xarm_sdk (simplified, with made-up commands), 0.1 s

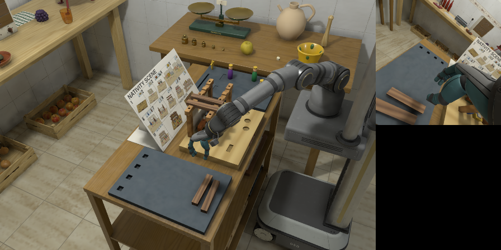R 402 525 186, -8 17 -98, 99 -9 -10, 33, tips 13 17 105, 18 62 106, 4 62 105. Base. Camera 38 1237 1052, 37 -65 -67, -89 -46 -5
arm.set_servo_cartesian([401.7, 525.4, 185.9, -174.2, -9.1, 83.6])
arm.set_gripper_position(350)
arm.move_thumb(12.6, 16.5, 104.7)
arm.move_index(18.0, 62.3, 105.6)
arm.move_middle(3.6, 62.3, 105.3)
base.move(0.0, 0.0, 0.0)

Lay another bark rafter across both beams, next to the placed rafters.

arm.set_servo_cartesian([388.3, 552.5, 125.4, -174.1, -9.7, 89.1])
arm.move_thumb(12.8, 16.7, 104.8)
arm.move_index(18.0, 62.4, 105.6)
arm.move_middle(3.7, 62.2, 105.2)
base.move(0.0, -0.1, 0.0)
